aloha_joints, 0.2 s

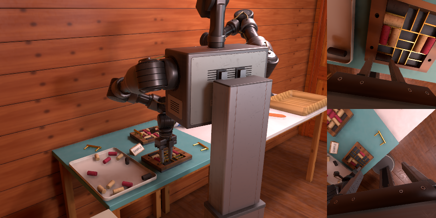R joints 120 26 -113 137 -65 12 -146, 381 -181 352, 0 0 -100, -27 -96 0, 110. L joints 72 7 -117 109 -68 -26 25, 340 78 59, 0 0 -100, 25 -97 0, 44. Torso joints 915. Base. Camera -852 640 766, 86 -40 -32, -42 -91 -1
[1.250, 0.128, -2.034, 1.904, -1.191, -0.462, 0.440, 0.40, 2.096, 0.460, -1.965, 2.391, -1.128, 0.214, -2.556, 1.00, 0.915, 0.000, 0.000, 0.000]

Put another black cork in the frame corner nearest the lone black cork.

[1.257, 0.204, -2.069, 1.996, -1.172, -0.505, 0.437, 0.51, 2.095, 0.457, -1.966, 2.386, -1.128, 0.214, -2.558, 1.00, 0.915, 0.000, 0.000, 0.001]
